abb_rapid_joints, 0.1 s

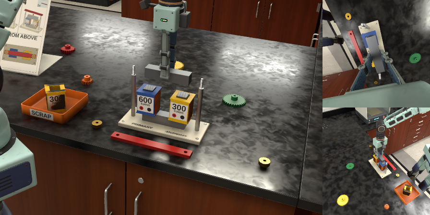R joints -7 31 -6 89 3 60 62, 566 19 182, 1 0 -100, 89 47 0, 29. Torso joints 441. Base. Camera -178 -747 649, 60 64 -48, 74 -67 5
MoveAbsJ [-6.8,31.0,-6.4,89.2,3.4,59.6,61.9], vmax, fine, tool0;
g_MoveTo 29.3;
Set_torso [440.6];
Set_base [0.0,0.0,0.0];

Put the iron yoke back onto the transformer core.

MoveAbsJ [-6.6,30.2,-6.5,92.2,3.4,57.8,61.4], vmax, fine, tool0;
g_MoveTo 0.0;
Set_base [-0.1,0.0,0.0];
